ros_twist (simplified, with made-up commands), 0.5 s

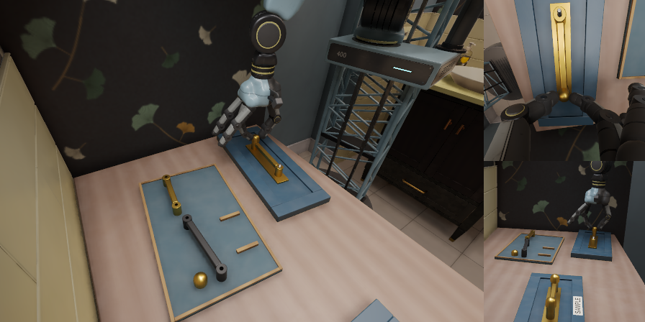R 580 -64 79, 0 0 -100, 92 -38 0, 17, tips 0 -22 175, 30 116 164, 0 19 177, -30 117 163. Base. Camera 1058 355 461, -56 -55 -61, -73 68 5

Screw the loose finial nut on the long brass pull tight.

twist: {linear: {x: 0.000, y: -0.001, z: 0.000}, angular: {x: 0.00, y: 0.00, z: -0.22}}
gripper: {position: 0.002}
thumb: {thumb_x: 0.000, thumb_y: 0.000, thumb_z: 0.000}
index: {index_x: 0.000, index_y: 0.000, index_z: 0.000}
middle: {middle_x: 0.000, middle_y: 0.000, middle_z: 0.000}
ring: {ring_x: 0.000, ring_y: 0.000, ring_z: 0.000}
cmd_vel: {linear: {x: 0.000, y: 0.000}, angular: {z: 0.000}}
